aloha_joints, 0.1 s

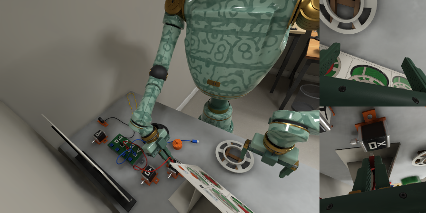R joints 35 5 -30 62 79 -90 -43, 491 -26 98, 1 58 -82, -100 1 -1, 9. L joints 37 55 -59 115 90 -105 85, 351 271 150, 1 0 -100, 0 100 0, 110. Torso joints 513. Base. Camera 714 188 697, -53 -51 -68, -59 79 -13
[0.641, 0.965, -1.034, 2.010, 1.568, -1.824, 1.490, 1.00, 0.603, 0.088, -0.529, 1.087, 1.381, -1.570, -0.755, 0.08, 0.513, 0.000, 0.000, 0.000]

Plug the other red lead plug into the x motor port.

[0.641, 0.965, -1.034, 2.010, 1.568, -1.824, 1.490, 1.00, 0.603, 0.088, -0.530, 1.086, 1.382, -1.570, -0.755, 0.00, 0.513, 0.000, 0.000, 0.000]
